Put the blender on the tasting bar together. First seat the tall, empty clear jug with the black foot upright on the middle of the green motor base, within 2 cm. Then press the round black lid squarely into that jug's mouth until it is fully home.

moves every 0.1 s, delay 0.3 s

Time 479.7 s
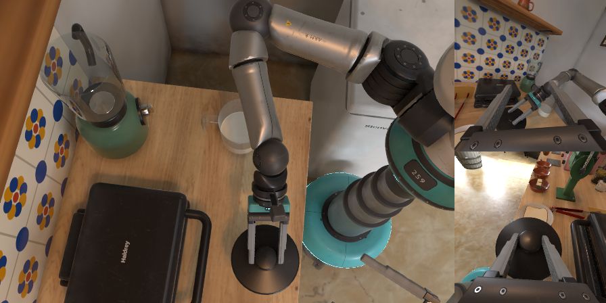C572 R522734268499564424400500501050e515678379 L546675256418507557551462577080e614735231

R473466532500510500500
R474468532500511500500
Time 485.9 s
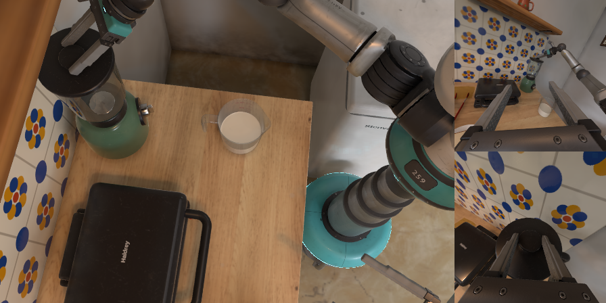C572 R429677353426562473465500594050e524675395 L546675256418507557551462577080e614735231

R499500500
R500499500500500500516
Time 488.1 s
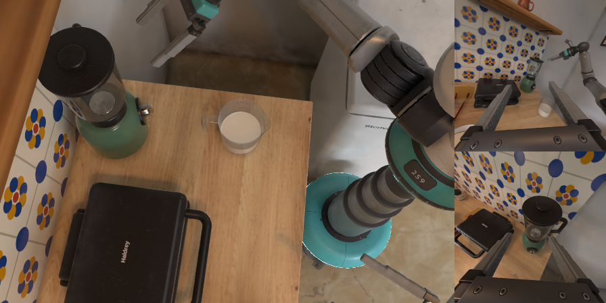C572 R466670357428564473465500594080e536682408 L546675256418507557551462577080e614735231

hold
hold
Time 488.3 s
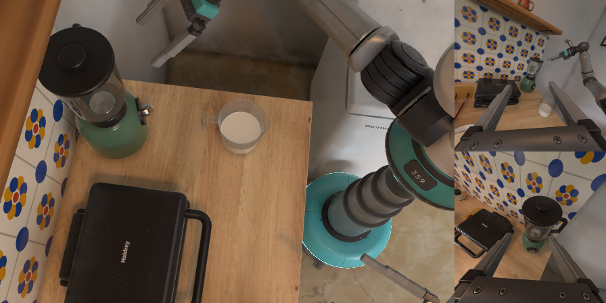C572 R466670357428564473465500594080e536682408 L546675256418507557551462577080e614735231

done
